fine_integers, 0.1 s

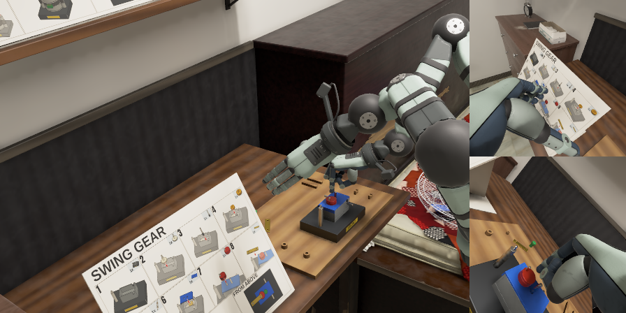R 475 -66 121, 31 18 -93, 91 24 35, 0, tips 18 37 68, 14 40 104, 5 37 63, -8 34 56. L 454 235 342, 65 -37 -66, -30 -93 23, 81, tips 13 10 103, 18 -89 104, 3 -89 105, -11 -90 102. Base. Camera 17 1098 882, 48 -74 -47, -86 -51 -7
47465,-6603,12094,17903,23571,5102,0,1779,3730,6751,1450,3980,10446,512,3675,6281,-803,3397,5577,45445,23469,34211,25813,-2709,10722,8060,1259,1029,10332,1776,-8898,10427,336,-8947,10526,-1057,-9014,10209,0,0,0

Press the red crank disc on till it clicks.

47504,-6595,12106,15906,25328,5287,0,1842,3731,6789,1470,3907,10387,508,3629,6288,-801,3398,5567,45435,23498,34197,25820,-2696,10718,8060,1259,1026,10332,1776,-8897,10428,336,-8946,10526,-1057,-9014,10208,2,-4,3
